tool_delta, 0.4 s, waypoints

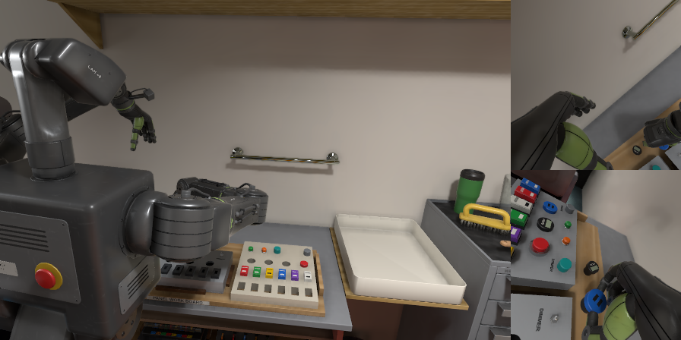R -301 581 1013, 1 100 1, -84 0 54, 18, tips 17 24 106, 17 69 108, 6 45 63, -11 43 56, -22 42 50. L -366 254 1027, 0 100 0, -22 0 -98, 96, tips 15 12 123, 21 -106 124, 4 -106 125, -13 -107 122, -28 -104 102. Base. Camera 681, 1 31 95, 100 -3 0

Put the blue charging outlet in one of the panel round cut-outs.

R552440502500501430485t500505498i501492497m500500500r500500500l501500500 L499500500 B500500500
